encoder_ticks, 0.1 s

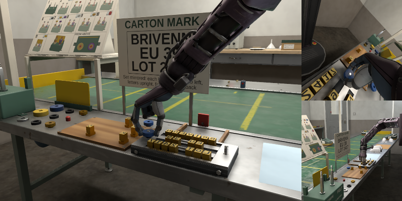R joints 88 43 -125 98 -50 35 102, 416 -99 31, -1 1 -100, -20 98 1, 24, tips 14 20 105, 20 56 106, 5 57 105, -9 36 47, -18 35 43. Torso joints 646. Base. Camera -54 -371 242, 84 48 -24, 49 -87 -1
3052,2532,629,3160,1475,2452,3205,24,14,20,105,20,56,106,5,57,105,-9,36,47,-18,35,43,646,0,0,2048

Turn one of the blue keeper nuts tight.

3018,2475,688,3063,1490,2655,2987,33,13,15,104,19,63,105,5,63,104,-9,36,48,-18,35,44,646,0,0,2048
